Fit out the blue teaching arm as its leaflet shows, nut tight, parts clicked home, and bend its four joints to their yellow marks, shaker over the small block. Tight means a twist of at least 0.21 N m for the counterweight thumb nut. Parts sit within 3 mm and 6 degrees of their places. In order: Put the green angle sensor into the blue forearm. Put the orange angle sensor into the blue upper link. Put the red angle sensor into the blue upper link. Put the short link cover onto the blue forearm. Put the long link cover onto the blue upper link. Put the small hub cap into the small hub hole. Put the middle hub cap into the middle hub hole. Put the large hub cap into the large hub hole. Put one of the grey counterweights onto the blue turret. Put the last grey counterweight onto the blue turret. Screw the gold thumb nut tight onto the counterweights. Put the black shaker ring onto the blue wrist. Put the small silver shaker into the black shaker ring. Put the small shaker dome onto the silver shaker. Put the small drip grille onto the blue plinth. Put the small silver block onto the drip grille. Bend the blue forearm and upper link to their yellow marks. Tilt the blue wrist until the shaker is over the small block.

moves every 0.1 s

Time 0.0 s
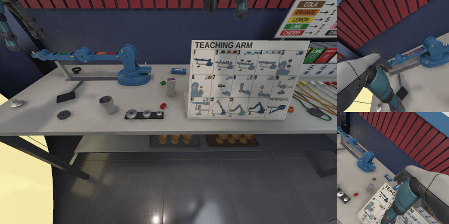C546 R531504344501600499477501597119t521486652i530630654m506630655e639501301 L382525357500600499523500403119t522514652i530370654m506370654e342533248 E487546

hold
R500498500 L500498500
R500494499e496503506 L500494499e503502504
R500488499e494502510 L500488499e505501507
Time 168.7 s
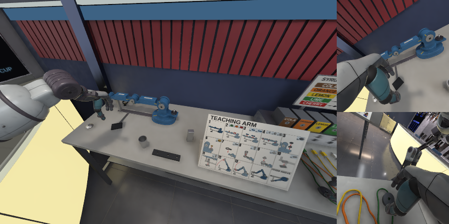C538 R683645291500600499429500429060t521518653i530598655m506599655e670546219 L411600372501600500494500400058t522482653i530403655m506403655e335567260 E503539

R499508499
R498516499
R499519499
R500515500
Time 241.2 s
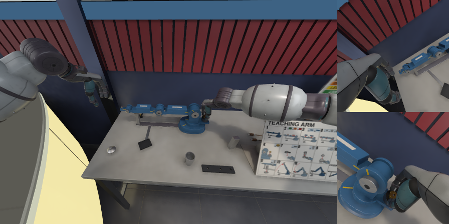C538 R563629399501600502494498600025t520535653i530581654m505580654e641542292 L411577372501600500494500400058t522482653i530403655m506403655e336563266 E503539

R502500500500471500500t501499500i500500501m500499500
R501501500500485500500t501500500i500501500m501500500
R501500501500501501500t501505499i500498499m501499500e501498499
R500500500500516502500t501511498i499494498m500497499e497501504
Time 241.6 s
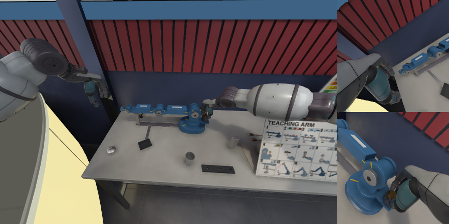C538 R563629399500600502480498598024t521536653i530580654m506580654e642541290 L411577372501600500495500400058t522482653i530403655m506403655e336563266 E503539

R499500500500526501500t501507498i499496499m500498499
R499500501500531501500t501507499
R499499501500531501500t502507499i500495499
R499500501500531500500t502509498m500498500e484503517
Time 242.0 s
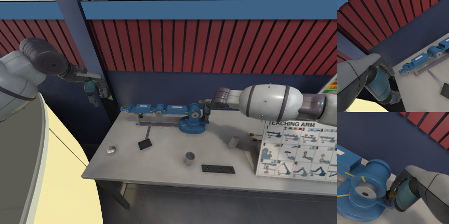C538 R563628399499600502522498598022t520537653i530580654m506579654e639543293 L411577372500600500494500400058t522482653i530403655m506403655e336563266 E503539

R499500501500529500500t502507498i500496499
R499499501500515499500t500502500i500499500m500499500
R499500500500499499500t500499500i500501500m500500499
R500500500500484499500m500501500e508496492
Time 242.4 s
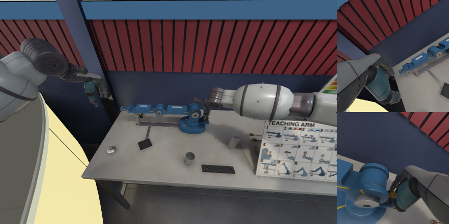C538 R563629399499600503535498594024t520536653i530580654m506579654e636544297 L411577372501600500494500400058t522482653i530403655m506403655e337563266 E503539

R501500499500474499500
R501500499500470499500
R501500499500469499500e513494485
R501500500500469500500m500500499
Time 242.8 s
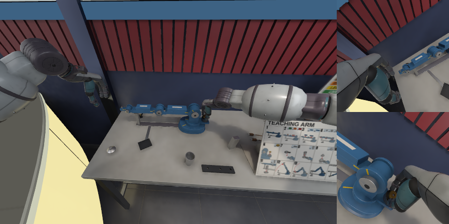C538 R563629399501600502494498600025t520535653i530581654m506580654e641542292 L411577372501600500494500400058t522482653i530403655m506403655e336563266 E503539

R501499500501471500500t501501500m500501500
R501501500500485500500t501500500i500501500
R501500500500501501500t501505499i500498500m500499500e501498499
R500500501500516502500t501510498i500495499m500497499e497501504
